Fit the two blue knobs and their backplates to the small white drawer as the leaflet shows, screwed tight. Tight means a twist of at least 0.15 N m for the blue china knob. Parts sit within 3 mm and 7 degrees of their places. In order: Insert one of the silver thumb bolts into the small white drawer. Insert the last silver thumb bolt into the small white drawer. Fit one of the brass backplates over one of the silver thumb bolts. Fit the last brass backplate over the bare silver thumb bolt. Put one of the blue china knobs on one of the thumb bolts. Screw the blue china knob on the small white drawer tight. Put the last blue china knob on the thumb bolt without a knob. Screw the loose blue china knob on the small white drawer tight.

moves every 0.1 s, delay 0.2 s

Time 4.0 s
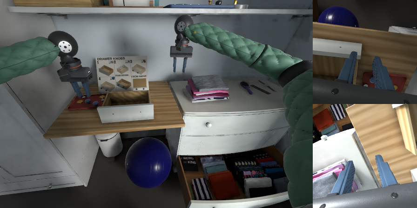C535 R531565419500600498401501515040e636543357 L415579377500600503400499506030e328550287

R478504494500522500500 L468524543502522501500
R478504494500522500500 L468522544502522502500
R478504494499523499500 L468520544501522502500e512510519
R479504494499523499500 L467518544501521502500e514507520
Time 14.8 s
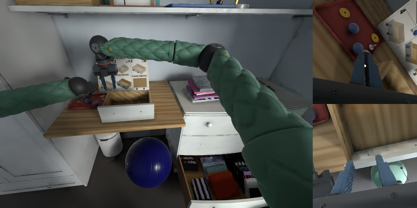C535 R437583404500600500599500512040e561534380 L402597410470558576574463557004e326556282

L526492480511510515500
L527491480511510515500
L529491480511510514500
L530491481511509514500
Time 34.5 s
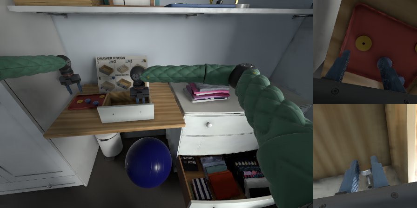C535 R477620409500600499599500512023e599553375 L358616441501600501595499530054e357534315

L500501499
hold
hold
hold
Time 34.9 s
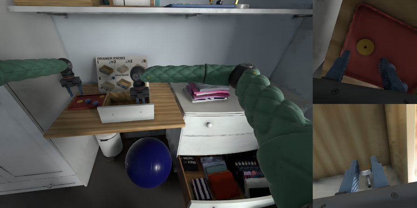C535 R477620410500600499599500512023e599553375 L357618442500600500595500531054e357536316

hold
hold
L500498498
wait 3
R500499497501499500500 L501505499
R500499495 L501512499
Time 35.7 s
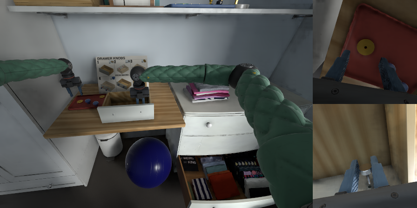C535 R477620410500600499599500512023e599553375 L357619442500600500595500531054e357536316

R500499494 L501518499
R500499493 L501519499e513521513
R501499493 L501520499e514521515
R502498493 L501517500e514522514
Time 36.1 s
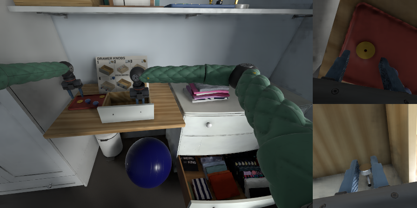C535 R476620408500600500599500513023e599553375 L357626442500600500595500531054e357539317

R502498494 L502514499e513521514
R501499494 L502510499
L501503499
hold
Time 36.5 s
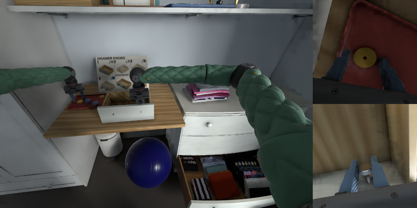C535 R477620406500600500599500513023e600553375 L357632442500600500595500531054e358542318

hold
L500498498500500500478
hold
hold
hold
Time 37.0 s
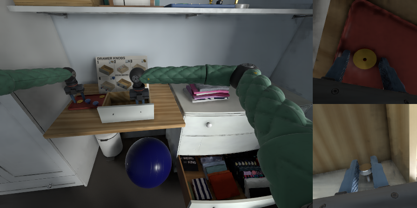C535 R477620405500600500599500513023e600553375 L357633442500600500595500531041e358543318

R501498498 L501496499
R501498495 L501488499
R501498492 L501479499
R502498490 L500471498
R502498490 L501469498e511496508
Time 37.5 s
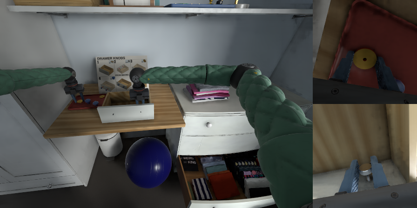C535 R477620404500600500599500513023e600553375 L357630442500600500595500531041e358541317

R502498491 L501474498
R501498492 L501482499
R501498495 L500492499
hold
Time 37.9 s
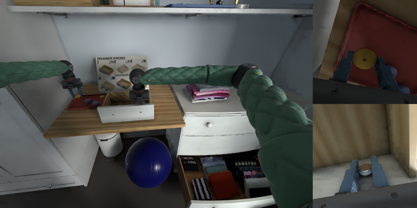C535 R477620401500600500599500513023e601553375 L357620442500600500595500531041e357536316

hold
hold
hold
L509493494501501500500
L519488489502501500500
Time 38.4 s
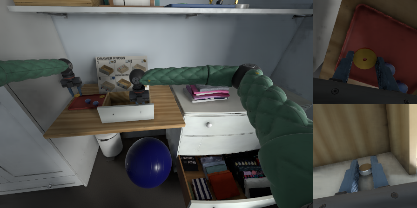C535 R477620400500600500599500513023e601553375 L357619442500600500595500531041e357536316

L530482484506504501500e493486491
L538479480509507501500e488481484
L543477478513509500500e483483479
L545477477515510500500e482485477
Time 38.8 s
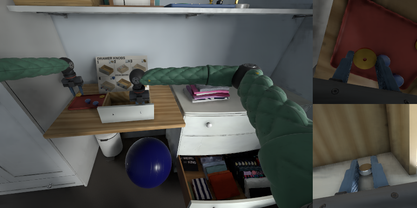C535 R478620400500600500599500513023e601553374 L366615437499600506596499527041e351527308

L546479476516510500500e484487478
L546480477516510499500e486490480
L546483476516510499500e487493481
L546483476516510498500e488496483
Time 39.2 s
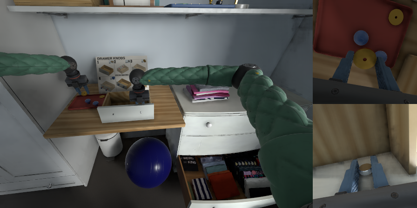C535 R477620400500600500599500513023e601553375 L384606429500596526599496513041e342518296

L546484476517510498500e490498485
L545485476517509498500e491499487
L546487474518508497500e492501489
L546488474517508497500
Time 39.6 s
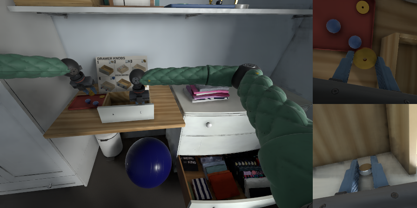C535 R477620400500600500599500513023e601553375 L403600419507587548600493498041e337514286

L548489473518507497500
L548490472518506497500
L547492472518505496500
L548494471518504496500
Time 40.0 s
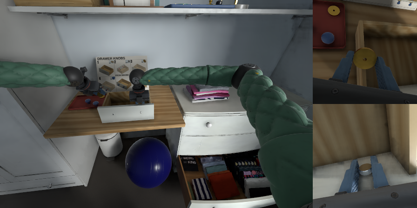C535 R477620401500600500599500513023e601553375 L422596409516572567599491486041e332517281

L548496471519503496500
L547498471519501497500
L546500470519499497500
L546502470518497498500
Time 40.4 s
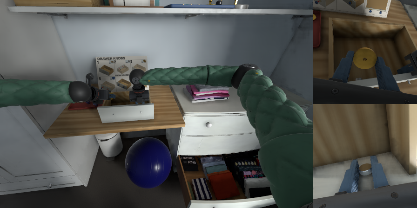C535 R477620401500600500599500513023e601553375 L441594397523552582597491478041e329534283

L545506470518495499500
L544509471517493499500
L542513473517490500500
L539517475516488501500e543548550
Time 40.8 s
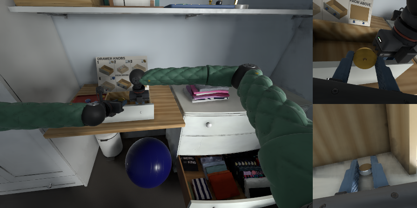C535 R477620401500600500599500513023e601553375 L459595385520529594598494481041e334553295

L535523477514486502500
L530526482512485503500
L523529489510485503500
L516530497507488503500
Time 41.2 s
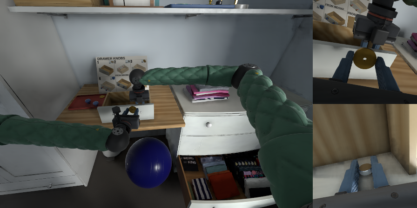C535 R477620401500600500599500513023e601553375 L474603375504509599600497497041e353572314

L509526503504491502500e526527515
L504519507502495501500e515514508
L500511506
L499507504
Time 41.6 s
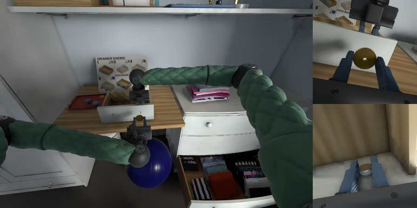C535 R477620401500600500599500513023e600553375 L480614375488500599599500512041e365583322

hold
hold
hold
hold
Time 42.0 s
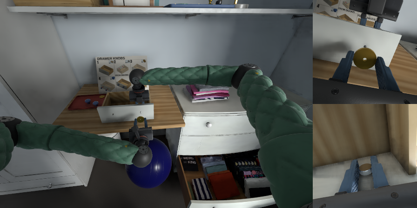C535 R477620401500600500599500513023e600553375 L480617377488500599599500512041e366584322

hold
hold
L499499499
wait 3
L499499507
L498500516
L498500522
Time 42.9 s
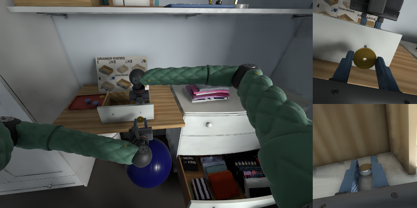C535 R477620401500600500599500513023e600553375 L479617378488500599599500512041e366584322

L498499524
L498499520
L498499514e499495501
L498499509
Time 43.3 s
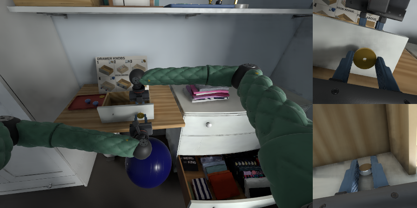C535 R477620401500600500599500513023e600553375 L479617387487500599599500513041e366583322

L499498507
L499498506
L499498505
L498498505
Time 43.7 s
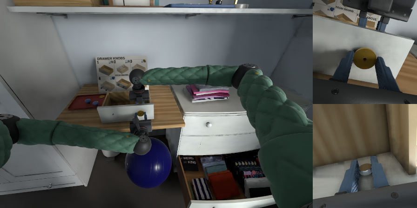C535 R477620401500600500599500513023e600553375 L478617391488500599599500512041e366581323

L498498505
hold
hold
hold
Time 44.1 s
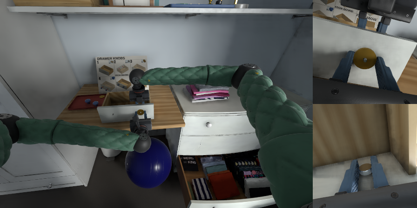C535 R477620401500600500599500513023e600553375 L478617393488500599599500512041e366581323

R500498498500500500518 L499499499501500500514
hold
hold
hold
R499499499
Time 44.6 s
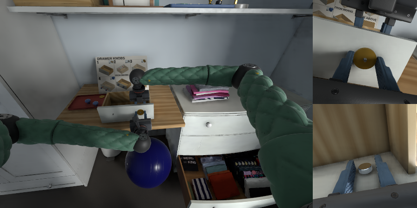C535 R477620401500600500599500513041e601553375 L478617393488500599599500512041e365581323

hold
hold
hold
L500498499
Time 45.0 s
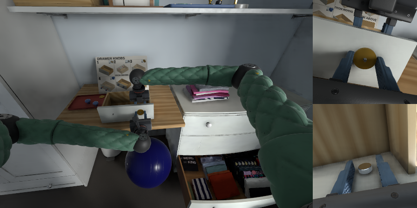C535 R477620401500600500599500513041e601553375 L478617393488499599599500512054e365581323

hold
R499493500 L500498493
R499485502 L501498483
R494477503e492489502 L496496471499500500500
R487474503e484488504 L485491462497500500500e483497487
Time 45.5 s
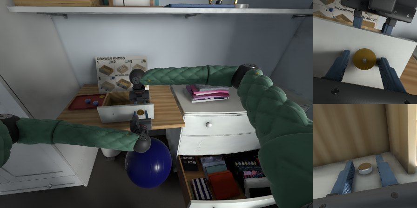C535 R477619401500600500599500513041e600552375 L478617392488499599599500512055e365582322

R476477501 L470486461494499498500e468490477
R465486498 L458481468491497497500e459484469
R458495495 L452482477489497496500e454483462
R456497494 L449480484488497495500e453479457
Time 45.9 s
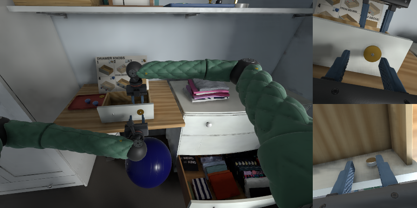C535 R470610402500600500599500513041e592548377 L470614378487506599599499513055e354578314

R457498494 L449480489487497494500e455476454
R457498494 L447479493487496494500e455474450
R460497494 L447479498486496494500e459473449
R464497494 L447480503486497494500e464474448
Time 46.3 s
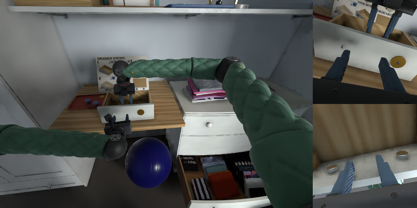C535 R453609400500600500599500513041e576547380 L450606372484524596598495518055e336568296

R473498496500501500500 L450481508487497493500e470475452
R481498497 L450481514486496492500
R491499499 L453484519486496492500
R497499499 L455485524486496492500
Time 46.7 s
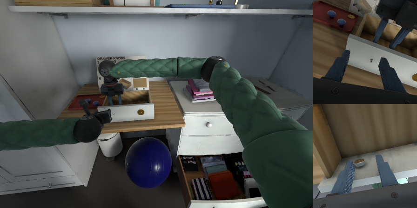C535 R440609399501600500599499512041e564547382 L428599375483543588596489524055e323557276

L458487530486495492500
L462490534485495492500
L465492539485495491500
L468495543485494491500e508490517
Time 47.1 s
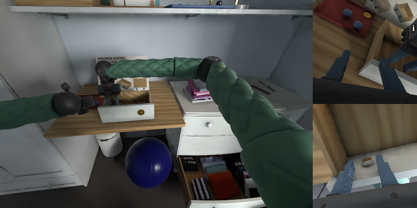C535 R438609399500600500599500512041e563547382 L410594386483562577593484533055e319551268

L475497545486494491500e514491528
L480500547485494491500
L483502549485493491500
L487505550485492492500
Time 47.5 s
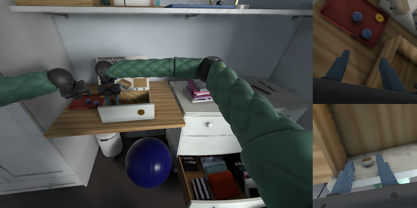C535 R438609399500600500599500512041e563547382 L397593404487579560588480544055e323546276

L491508549485492493500
L495510549485492493500e539505556
L497513550484491493500e546507560
L500516549484491493500e552508561
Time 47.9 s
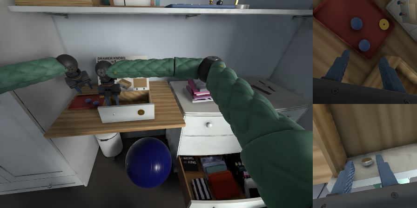C535 R438609398500600500599500512041e563547381 L391596424492591540580482557055e335547294

L503519547484490494500
L504521545484490496500
L506524540485491497500
L507526533488493498500
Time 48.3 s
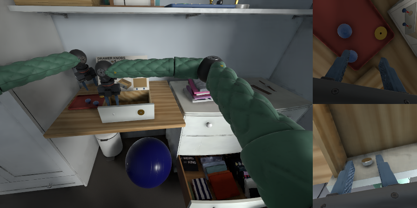C535 R438609398500600500599500512041e563547381 L391603444498599517570489571055e356549317

L506525524492494499500
L504522514496497501500
L501516505499499501500
L501510501500499501500
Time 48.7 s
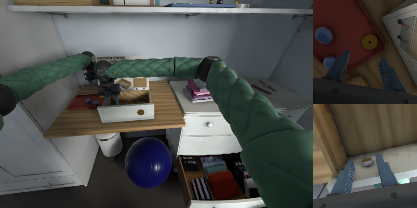C535 R437609398500600500599500512041e563547380 L393614457501600501562499578055e375555330

L501505499
L502501499500500501500
hold
hold
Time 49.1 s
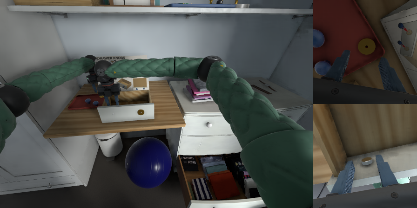C535 R438609398500600500599500512041e563547381 L393618458500600500562500579055e377557331

hold
R501505498498500500500 L500500499500503500494
R501513496496500500500 L500502499500507500500
R502518495495499500500 L500506500500510500500
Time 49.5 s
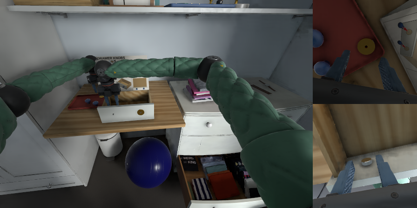C535 R438609398500600499599500512041e563547381 L393618459500600500563500578055e377557331

R502518495495499500500 L500508500500511500500e521508511
R501514496 L500512500500509500500
R501510496498500500500 L500515499501506501500
R501508495 L501520498
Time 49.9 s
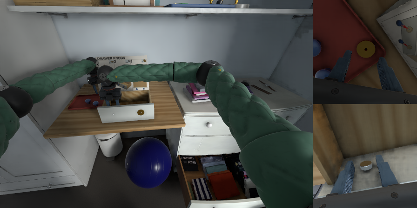C535 R438618396501600493599500513041e563553381 L392623459500600500573500568049e378559332

R501506496 L501520498500501500500
L501516498
R501500499 L501511499
L501505499
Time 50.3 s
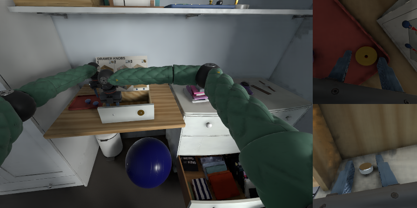C535 R438621395501600492599500513041e563555381 L392632459500600500575500566049e379564332

hold
L501498498
hold
R501498499500500500460 L501498498500500500483
hold
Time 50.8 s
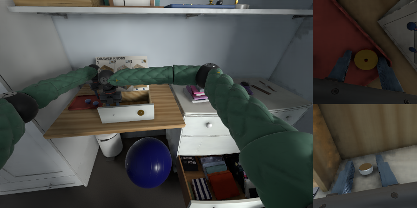C535 R438621395501600492599500513041e563555381 L392633459500600500575500566049e379565332

hold
hold
L501497499
R500498499502500500500 L501489499
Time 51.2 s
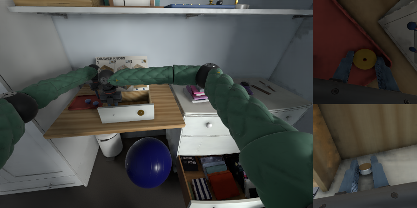C535 R438621395501600492599500513023e563555381 L392633459500600500575500566040e379565332

R500498499504500500500 L501479498
R501498498505500501500 L501470498
R501498498505500501500 L501468498
R501498499504500501500 L501474498e517492509
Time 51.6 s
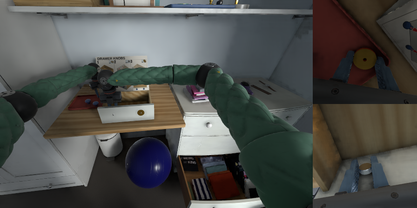C535 R438621395501600495599500513023e563554381 L392628459500600500575500566040e378562332

R501498499503500500500 L501483498
R501498499 L500491499
hold
hold
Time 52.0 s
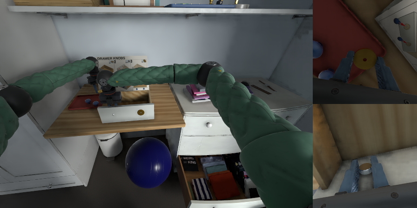C535 R438620395500600500599500513023e563552381 L392619459500600500575500566040e378557332

hold
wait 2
L502497498
L503497498
hold
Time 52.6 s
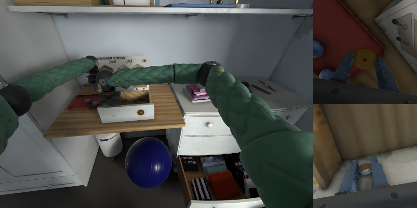C535 R438620395500600500599500513023e563552381 L392619459500600500575500566040e378557332

hold
hold
L499494489501500500500
L498490479503500501500
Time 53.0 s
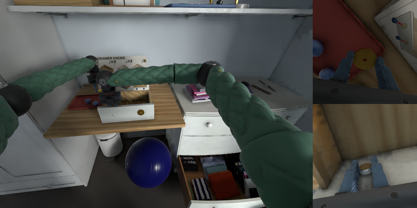C535 R438620395500600500599500513023e563552381 L393619459500600500575500566040e378557332

L496487469507501501500
L497487463511502502500e453497467
L496487458514502503500e449496460
L497487455516503504500e451498457
